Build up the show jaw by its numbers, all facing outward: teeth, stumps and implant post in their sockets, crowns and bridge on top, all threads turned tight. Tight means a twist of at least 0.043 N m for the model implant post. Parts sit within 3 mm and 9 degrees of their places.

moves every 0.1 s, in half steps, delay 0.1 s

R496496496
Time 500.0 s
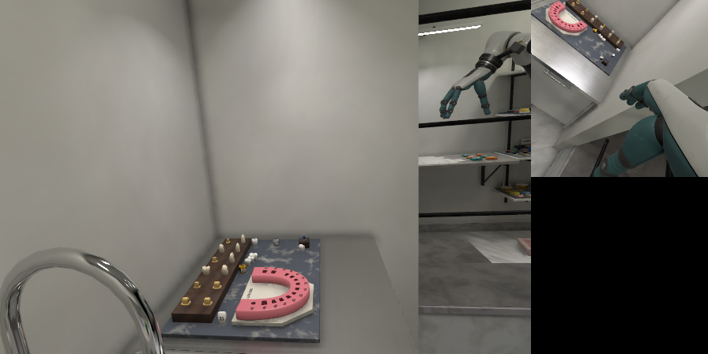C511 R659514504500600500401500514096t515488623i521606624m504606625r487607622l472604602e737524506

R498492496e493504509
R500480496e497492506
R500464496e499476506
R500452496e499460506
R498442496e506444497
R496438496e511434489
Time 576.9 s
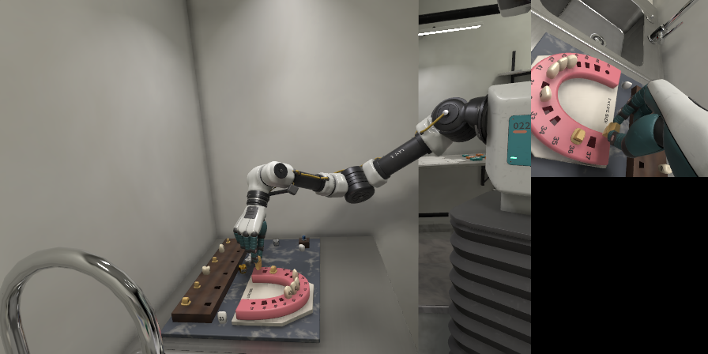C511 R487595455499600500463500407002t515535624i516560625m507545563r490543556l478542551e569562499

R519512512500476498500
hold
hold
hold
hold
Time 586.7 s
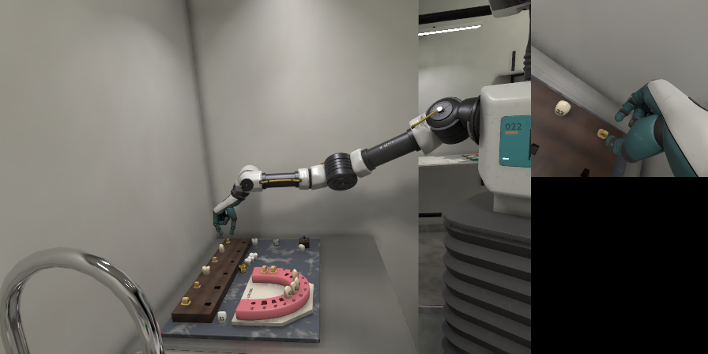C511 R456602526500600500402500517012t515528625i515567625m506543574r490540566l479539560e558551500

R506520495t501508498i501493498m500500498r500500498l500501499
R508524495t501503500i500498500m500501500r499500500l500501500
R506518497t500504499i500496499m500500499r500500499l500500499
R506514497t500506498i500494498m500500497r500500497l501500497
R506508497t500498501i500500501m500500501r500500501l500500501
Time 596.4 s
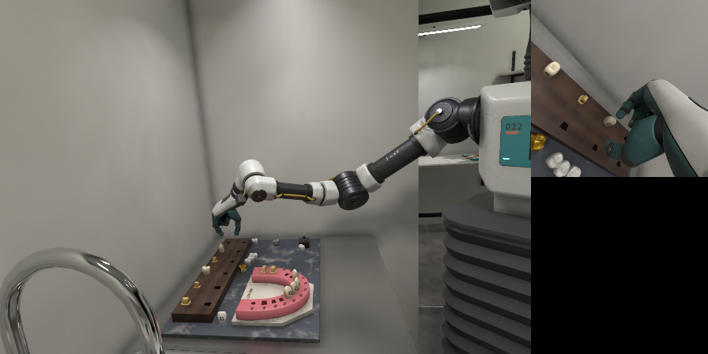C511 R460591497504596527401500516021t515522624i515572626m507543574r490540566l479539560e562564490

R455526551510502499500
R475538527510500499500
R493542507508500499500
R504526496
hold
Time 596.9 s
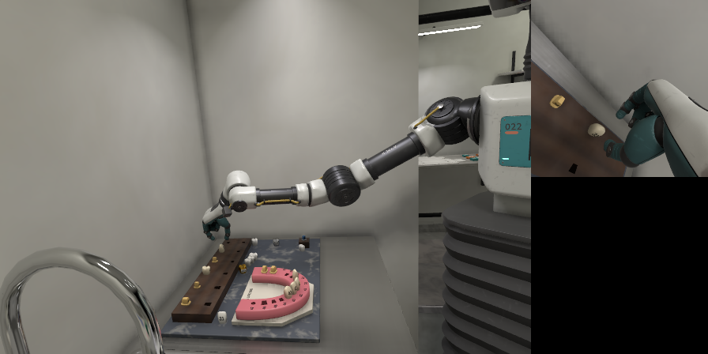C511 R452601507507594533402501518021t515522624i515572626m507543574r490540566l479539560e553558480

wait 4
R504494500
hold
hold
hold
R506510499i501496499
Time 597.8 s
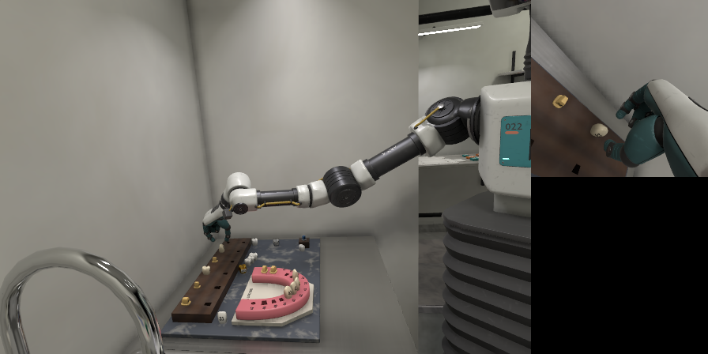C511 R452601507506594533402500518021t515522624i515572626m507543574r490540566l479539560e553558480

R506524499t500505499i501492498m500500499r500500499l500500499
R506530499t500503500i500498499m499500500r499500500l501500500
R504524500t500504500i500496500m500500499r500500499
R504518500t501507499i501493499m500500497r500500498l500500498
R504512498t501511497i502487497r500500497l500500497
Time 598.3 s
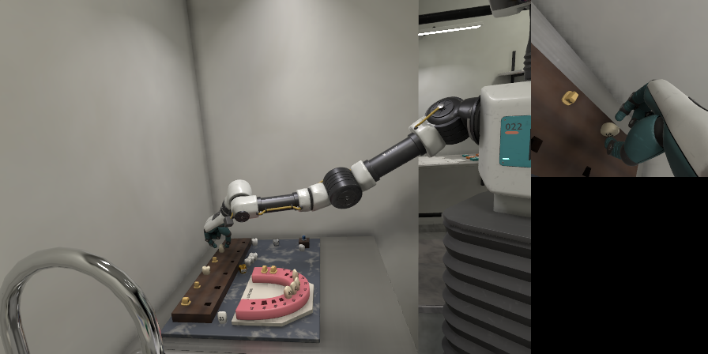C511 R452607507507594533402501518014t515526624i515567625m506543574r490540565l479539559e553558478

Rt499498501i499504501m500500501r500500501l500500501
R506498499l500500502
Rt499493502i498511502r500500502l500500502
Rt500498500i500496500r500500501
Ri500494500
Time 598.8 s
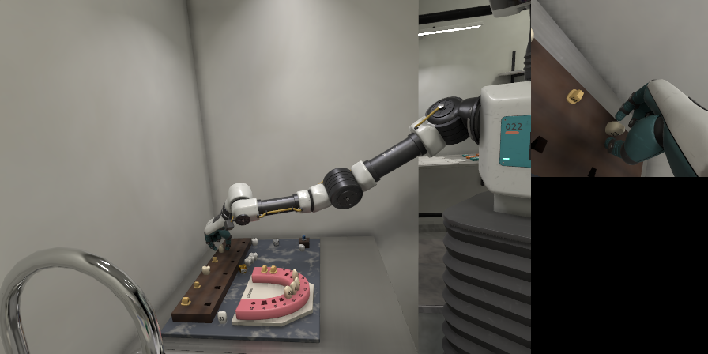C511 R452609507507594533402501518016t515525625i515569626m507543574r490540566l478539559e553559477

hold
Ri500494500
Ri501494500
Ri501494500
Ri500495500
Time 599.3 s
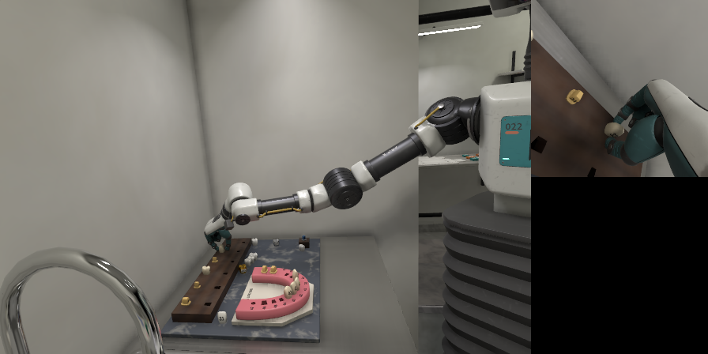C511 R452609507506594533402500518011t515525624i516559626m507543574r490540566l478539559e553559477

Rt501505499i501494498r500500499
Rt501510498i502489496m500500497r500500497l501501498
Rt501514497i502486494
Rt501512497i502487495m500500497r500500497l501500497
R506496497t501512497i503486495m500500497r500500497l500500498
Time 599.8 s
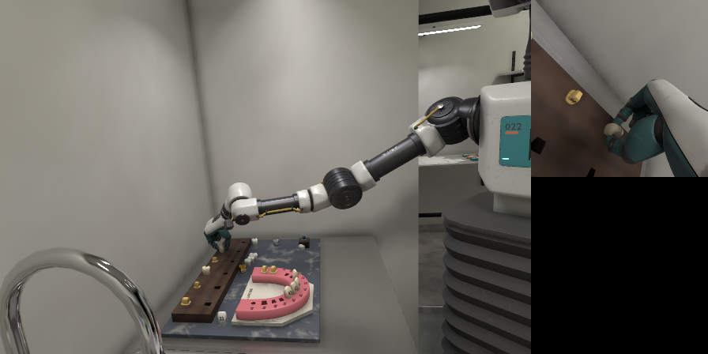C511 R452609507506594533402500518006t515529624i516557625m507543571r490540564l479540558e553558477

R506484497m500500497l500500498
R506462497m500500497r500500497l500500498
R509438493500494502500m500500497r500500497l501501498
R520420484500486502500
R537424468500480500500i501487495m500500497r500501497l500501498
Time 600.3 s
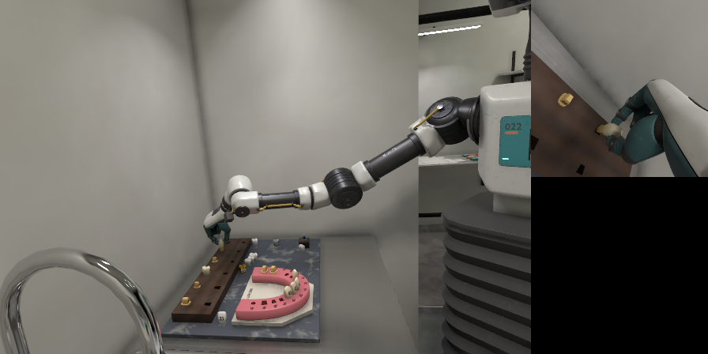C511 R453601506505594534401500515006t515529624i518556625m507543567r490540559l479540554e554559480

R551446450500478500500t502513497i501487495m500500497l500500498
R561470435500476500500
R572486424500474498500m500501498r499501499l500501498
R578494419500474498500
R578496419500474498500
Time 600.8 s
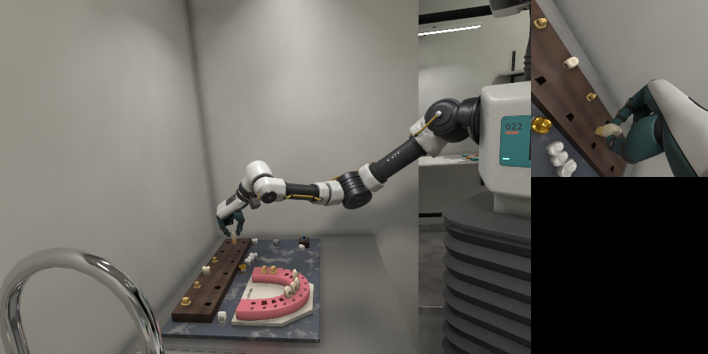C511 R467591491498594535400500494006t515529624i517555625m507544563r490541557l478541551e566566496

R577498417498474498500m500501499r500502499
R575498417498472500500
R577498417498472500500
R575496417500474498500t503514496
R577498415500474498500
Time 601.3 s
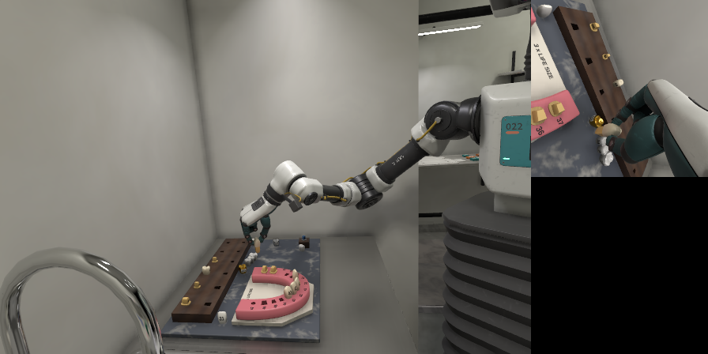C511 R488591469489594533405500469006t515529624i517555625m507545562r490543556l478542551e578572504

R575498415500472498500
R573500418498472500500
R570506422498474500500
R561514433500478498500
R541526455500484498500
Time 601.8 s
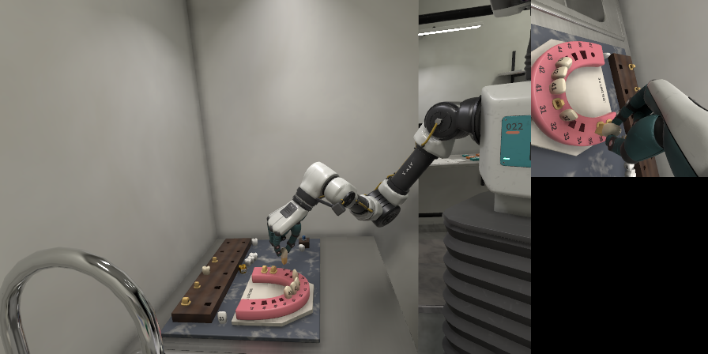C511 R506593449482594529415500448006t516529624i517555625m507545562r490543556l478542551e589585492

R519530476500488500500
R505522493
hold
hold
hold
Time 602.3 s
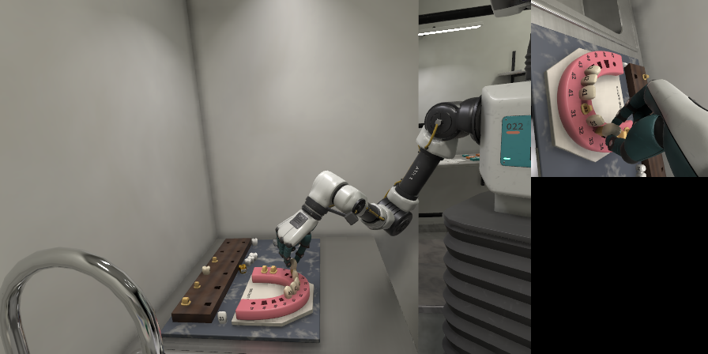C511 R508598446480594528418500443006t516529624i517555625m507545562r490543556l478542551e593588489

Rt503514496i501488495
hold
hold
R500498496
hold
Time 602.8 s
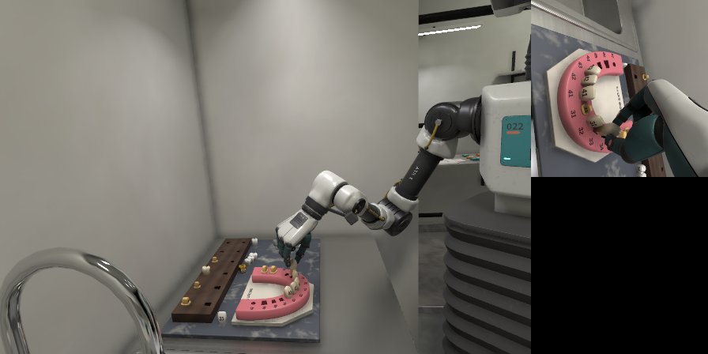C511 R508598446480594528418500443006t517529624i516555625m507545562r490543556l478542551e593588489

hold
hold
R500498498498498498500
R496498502490488497500
R494498505485482496500
R498502504487486495500
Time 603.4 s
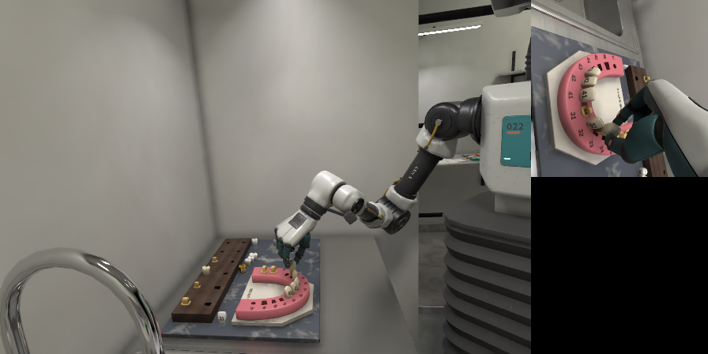C511 R507598446480595523421498439006t517529624i516555625m507545562r490543556l478542551e590582500

R500506500t500514496i502488496
R502508496
R501508494
R502508496
R502508498
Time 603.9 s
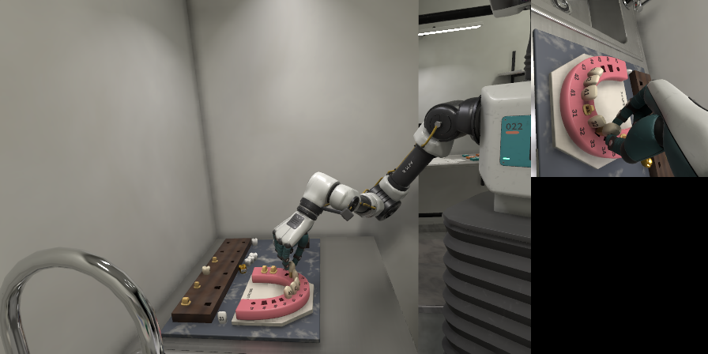C511 R507600446481596518423497436006t516530624i516556626m507545562r490543556l478542551e591581503

R500508500
R500496498
hold
hold
hold
